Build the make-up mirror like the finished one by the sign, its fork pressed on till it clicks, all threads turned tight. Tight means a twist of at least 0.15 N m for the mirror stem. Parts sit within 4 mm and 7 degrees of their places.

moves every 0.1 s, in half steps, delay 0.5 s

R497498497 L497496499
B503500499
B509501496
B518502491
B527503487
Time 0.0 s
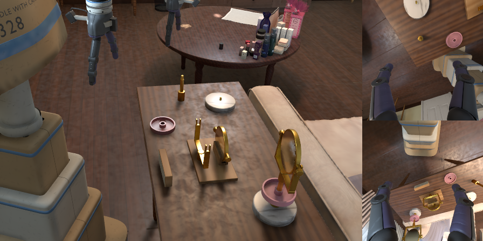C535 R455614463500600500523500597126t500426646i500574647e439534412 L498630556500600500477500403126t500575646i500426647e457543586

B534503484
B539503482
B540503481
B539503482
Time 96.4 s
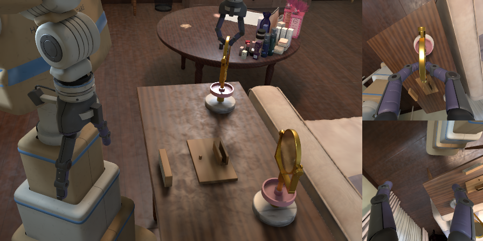C535 R463614370500600500533500594126t500426646i500574647e421528339 L546632550497600501597503478006t500511645i500489646e501544571

L496506500e507516497
L497504499
L496496500e503494492
hold
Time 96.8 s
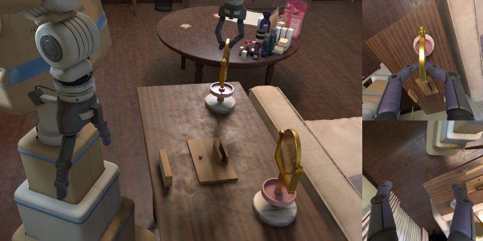C535 R463614370500600500533500594126t500426646i500574647e421528339 L546634550497600501597503478006t500511645i500489646e501545570

L497496499
hold
hold
hold
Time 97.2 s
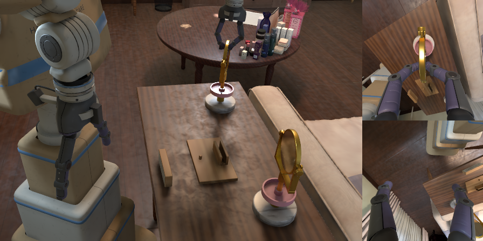C535 R463614370500600500533500594126t500426646i500574647e421528339 L546635550498600501597503478006t500511645i500489646e501546571

L496498500t500487494i500519491
Lt500498499i500503499
L497498499501500502500t500502500i500498500
L498496501t500504500i500497500
L498488501t500508500i500492500
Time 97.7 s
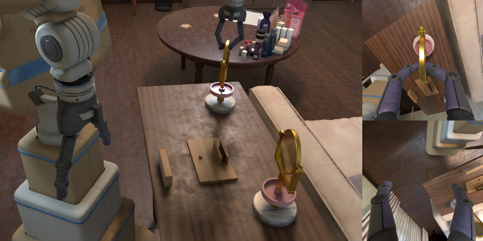C535 R463614370500600500533500594126t500426646i500574647e421528339 L546635550498600501597503478006t500511645i500489646e501545570

L497476499t500522500i500478500
L496460500t500521500i500478500
L496444500t500514500i500484500
L497430499
L498426496
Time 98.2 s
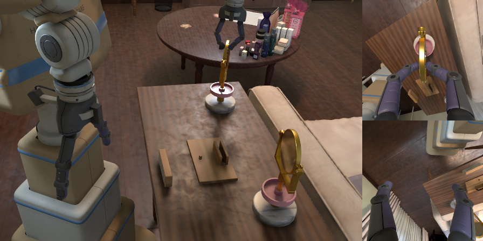C535 R463614370500600500533500594126t500426646i500574647e421528339 L546634550497600501597504478018t500518646i500484646e502545570

L497434497
L497444499
L497458499
L497470499
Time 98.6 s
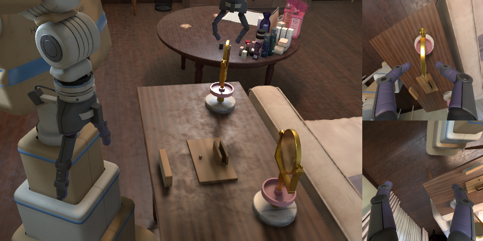C535 R463614370500600500533500594126t500426646i500574647e421528339 L546624550497600501597503478054t500536646i500465646e500541570

L496482500
hold
hold
hold
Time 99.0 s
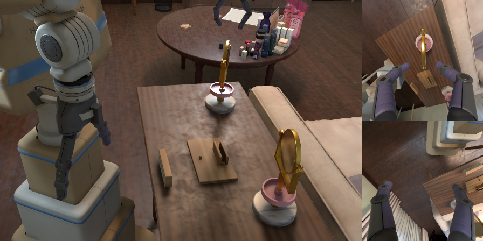C535 R463614370500600500533500594126t500426646i500574647e421528339 L546613550497600501597503478055t500536646i500465646e499535568

L497498499
hold
L497498499
hold
L498498501
hold
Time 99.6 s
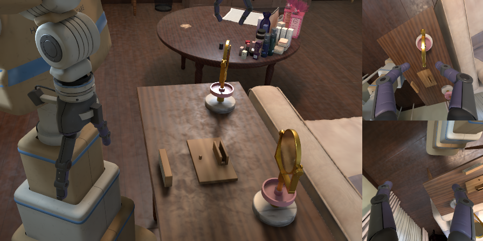C535 R463614370500600500533500594126t500426646i500574647e421528339 L546611550497600501597504478055t500536646i500465646e499534567

hold
hold
hold
hold
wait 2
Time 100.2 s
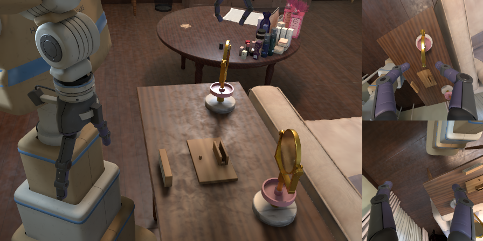C535 R463614370500600500533500594126t500426646i500574647e421528339 L546611550497600501597504478055t500536646i500465646e499534567

hold
hold
hold
hold
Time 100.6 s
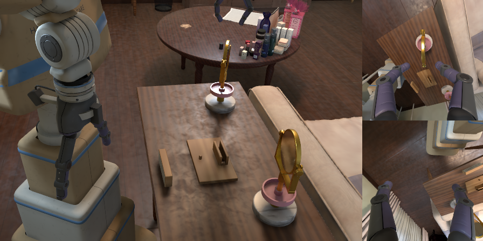C535 R463614370500600500533500594126t500426646i500574647e421528339 L546611550497600501597504478055t500536646i500465646e499534567

hold
hold
hold
hold
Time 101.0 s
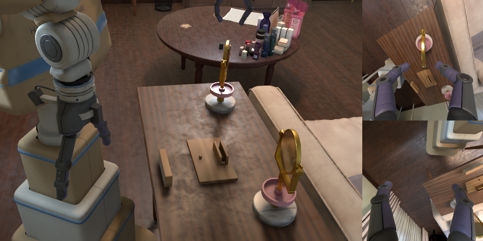C535 R463614370500600500533500594126t500426646i500574647e421528339 L546611550497600501597504478055t500536646i500465646e499534567

done
